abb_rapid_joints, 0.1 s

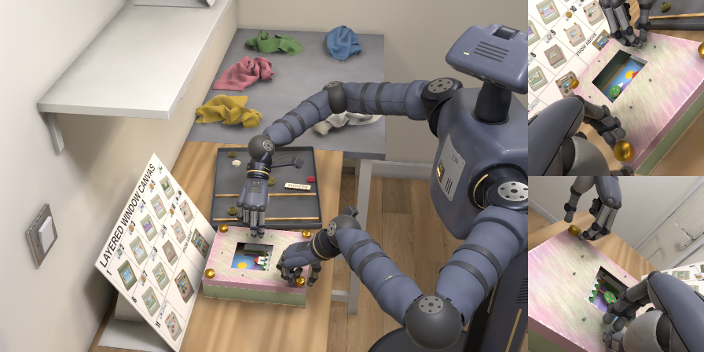R joints 70 42 -80 87 113 -44 -51, 566 -77 86, 7 26 -96, 21 94 27, 3, tips 15 39 124, 24 56 125, 6 56 126, -10 40 66, -21 39 60. L joints 81 49 -95 123 50 -59 54, 478 107 90, 0 0 -100, -87 50 0, 33, tips 14 -23 124, 24 -70 125, 6 -71 126, -10 -40 66, -21 -39 59. Torso joints 659. Base. Camera 624 1170 1165, -5 -81 -59, -100 7 -2
T_ROB_R: MoveAbsJ [69.8,42.1,-80.2,87.1,113.4,-44.1,-51.3], vmax, fine, tool0;
T_ROB_R: g_MoveTo 2.6;
T_ROB_R: Set_thumb [15.0,38.6,124.1];
T_ROB_R: Set_index [23.9,55.9,125.2];
T_ROB_R: Set_middle [6.2,56.5,125.6];
T_ROB_R: Set_ring [-10.0,40.1,65.9];
T_ROB_R: Set_little [-21.4,39.0,59.6];
T_ROB_L: MoveAbsJ [81.1,49.4,-94.7,123.1,49.6,-59.3,54.3], vmax, fine, tool0;
T_ROB_L: g_MoveTo 32.6;
T_ROB_L: Set_thumb [14.5,-23.0,124.1];
T_ROB_L: Set_index [23.9,-70.3,125.4];
T_ROB_L: Set_middle [6.1,-70.9,125.6];
T_ROB_L: Set_ring [-9.6,-40.2,65.8];
T_ROB_L: Set_little [-21.2,-39.5,59.4];
Set_torso [659.4];
Set_base [0.0,0.0,0.0];

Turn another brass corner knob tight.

T_ROB_R: MoveAbsJ [68.7,41.8,-80.4,85.9,113.7,-44.2,-52.7], vmax, fine, tool0;
T_ROB_R: g_MoveTo 24.2;
T_ROB_R: Set_thumb [12.6,17.0,126.9];
T_ROB_R: Set_index [23.9,56.1,125.2];
T_ROB_R: Set_middle [6.3,56.6,125.7];
T_ROB_R: Set_ring [-10.1,40.1,66.0];
T_ROB_R: Set_little [-21.5,39.3,59.7];
T_ROB_L: MoveAbsJ [79.3,43.4,-93.4,124.5,41.4,-76.9,79.4], vmax, fine, tool0;
T_ROB_L: Set_thumb [14.6,-23.7,124.0];
T_ROB_L: Set_middle [6.1,-70.8,125.6];
T_ROB_L: Set_ring [-9.6,-40.2,65.4];
T_ROB_L: Set_little [-20.8,-39.5,58.8];
Set_torso [658.0];
